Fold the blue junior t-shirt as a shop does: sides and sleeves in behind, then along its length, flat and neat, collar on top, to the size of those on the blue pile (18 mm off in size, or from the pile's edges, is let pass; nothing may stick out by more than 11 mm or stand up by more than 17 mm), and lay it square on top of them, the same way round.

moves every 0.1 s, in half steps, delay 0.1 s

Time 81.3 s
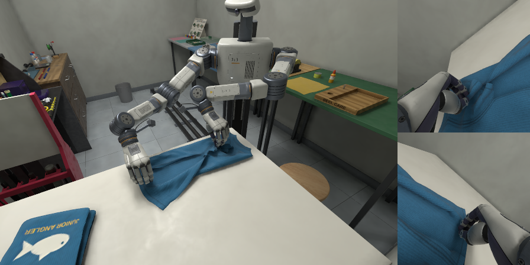C535 R444634363513597478552474418000t514543624i521553625m504553625r487551622l473553609e452600467 L510631406511598486440518578000t515457623i521444625m504445624r488449622l472446609e572582439

L495504507505502504500
L494504510505504504500
L492504511506504503500
L493504513506504503500
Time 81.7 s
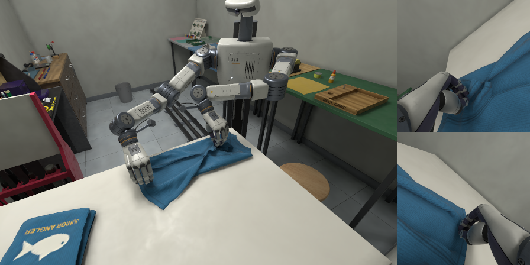C535 R444634363513597478552474418000t514543624i521553625m504553625r487551622l473553609e452600467 L509632408508599488441514580000t515457623i521444625m504445624r488449622l472446609e572582438

L494506510
L495504507504502503500
L495502507t500498499i500503499m500499500r500498500l500499500
L497500506t500505501i500498500m500496501r500493500l500494500
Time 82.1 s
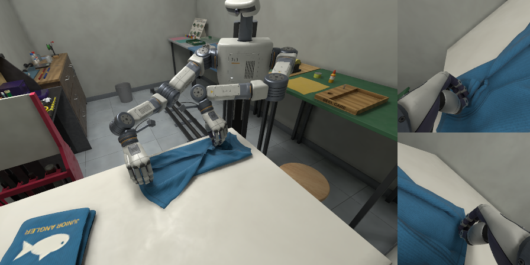C535 R444634363513597478552474418000t514543624i521553625m504553625r487551622l473553609e452600467 L508632410507599491442511581000t515457623i521444625m504445624r488449622l472446609e572583438

L497500506t500510502i500496501m500494502r500492499l500493500
L496500505t500512502i500493501m500493501r500491500l500491500
L496500505m500494500r500493500l500492500
L497500506t500506500i500495500m500496500r500494500l500494500
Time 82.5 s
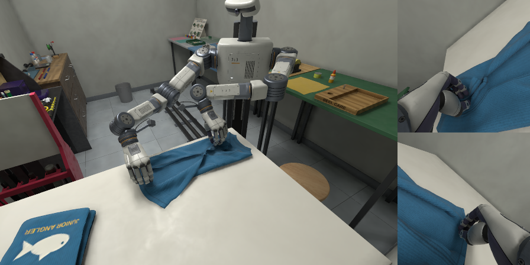C535 R444634363513597478552474418000t514543624i521553625m504553625r487551622l473553609e452600467 L507632411506599492443511581013t515467624i521439626m504439625r488439621l472438609e572583439

L497500506t500504500i500496500m500496500r500495500l500495500
L497498506t500504500i500496500m500496500r500495500l500496500
L499492503501500502500t500508500i500492500m500492500r500492500l500492500e503486498
L500482500504502503500e504474495
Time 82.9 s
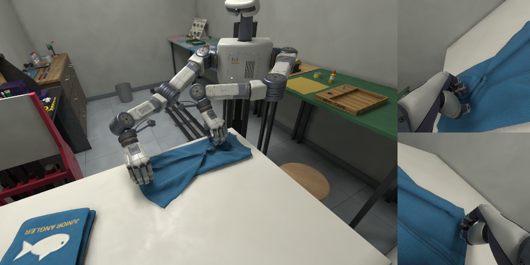C535 R444634363513597478552474418000t514543624i521553625m504553625r487551622l473553609e452600467 L506632412506599492443511581024t515472625i521434626m504434625r488433622l472431609e571584439

L503472496506504503500e510464492
L504468495507504505500e517466490
L510464490508504507500e524460486
Re498502501 L515464485510504506500e529458486
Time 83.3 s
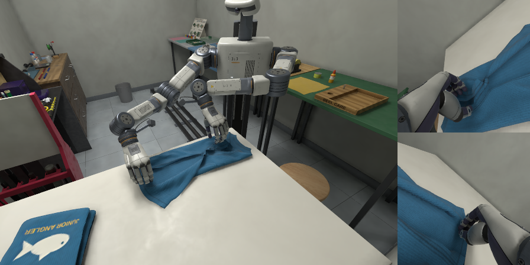C535 R444634363514597478552474418000t514543624i521553625m504553625r487551622l473553609e452599467 L507627411503600495444506583035t515478624i521428626m504428625r488427621l472425609e573578438

L521464479512506505500e533464486
L525468475513506507500e540474485
L528474468511506508500e544474485
L532480464511506508500e545466486
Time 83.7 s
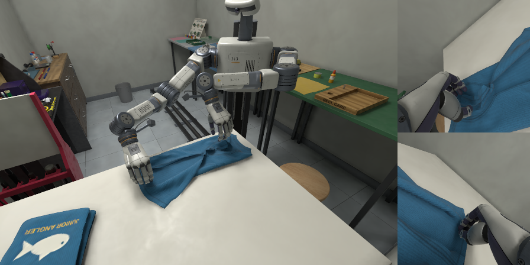C535 R444634363514597478552474418000t514543624i521553625m504553625r487551622l473553609e452599467 L510621408499600502447498585036t515478624i521428626m504428625r488427621l472425609e579571435

L534486463511506508500
L534492463511506508500
L533500465511506508500
L533506465510506506500
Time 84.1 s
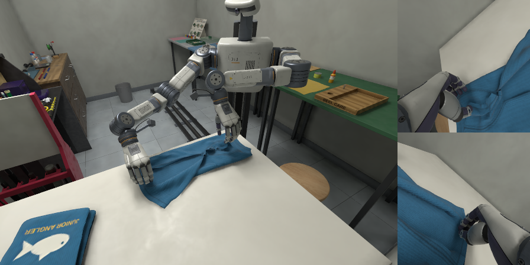C535 R444634363513597478552474418000t514543624i521553625m504553625r487551622l473553609e452600467 L516618401495599510451489586036t515478624i521428626m504428625r488427621l472425609e588567433

L531508469510504506500
L526510472509504504500
L521512479507504505500
L516512484506504503500
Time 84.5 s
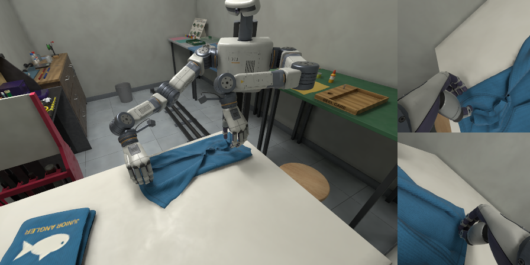C535 R444634363513597478552474418000t514543624i521553625m504553625r487551622l473553609e452600467 L522620396492598516454482587036t515478624i521428626m504428625r488427621l472425609e594569431

L510508490
hold
hold
hold
L496500505500498500500t500512500i500489500m500488500r500489500l500489500
